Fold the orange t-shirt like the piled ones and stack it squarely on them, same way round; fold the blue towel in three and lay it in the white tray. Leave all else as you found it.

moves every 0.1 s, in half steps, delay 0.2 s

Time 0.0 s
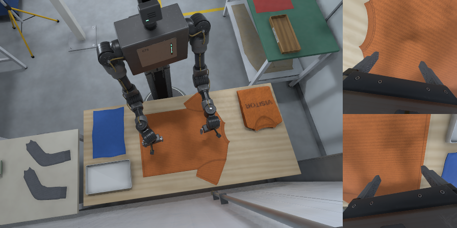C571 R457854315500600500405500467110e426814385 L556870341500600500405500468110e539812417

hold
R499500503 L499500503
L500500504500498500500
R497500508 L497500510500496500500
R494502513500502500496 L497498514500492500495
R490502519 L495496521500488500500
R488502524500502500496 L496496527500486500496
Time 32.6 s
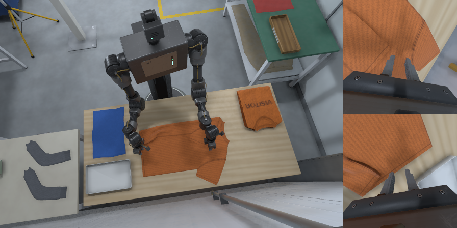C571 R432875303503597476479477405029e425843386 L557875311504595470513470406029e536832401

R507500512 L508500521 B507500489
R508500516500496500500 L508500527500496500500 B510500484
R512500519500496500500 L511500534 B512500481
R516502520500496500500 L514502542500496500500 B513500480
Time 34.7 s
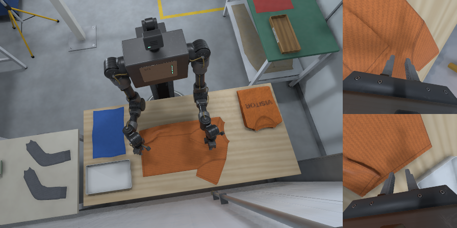C571 R432875303503597476479477405029e425844385 L557875311504595469513469406029e541842401

Re482504505
hold
hold
hold
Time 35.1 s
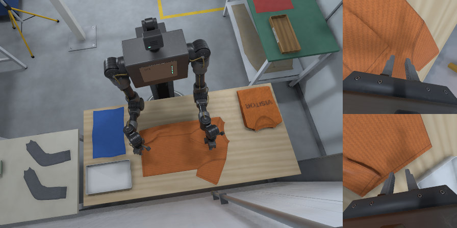C571 R432875303503597476479477405029e422845386 L557875311504595469513469406029e541842401

B502500497
B510500485
B521499467
R498504494 L498502494 B531499450
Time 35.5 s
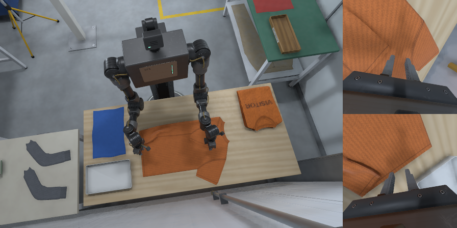C571 R431874303503597476478477405029e422845385 L556874309504595469512468406029e540842398

R495506493 L496504491 B536498443
L496502495 B537498442
B531498451
B521499467
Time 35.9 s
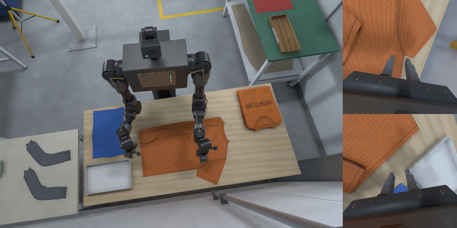C571 R411875295499597476463477410029e416845379 L535875281499595469497469405029e535842372

L503496507 B510500486
R505496502 L507496506
R505496502 L506498504
hold
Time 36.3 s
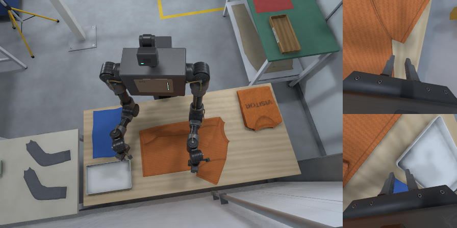C571 R403875293498597476458477412029e414845377 L527875272497595469491469405029e532842363

hold
hold
hold
hold
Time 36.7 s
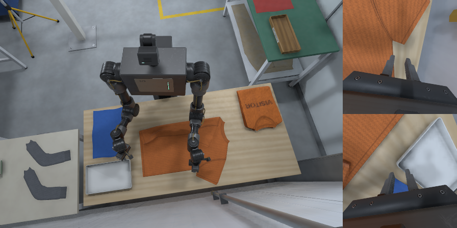C571 R404875293498597476458477412029e414845377 L527875272497595469491469405029e532842363

R504500499500498500500 L504500499
R507502495 L507502497502498499503
R511502489503494501500 L512502493504498500500
R515502483504490500503 L520502490506496500500
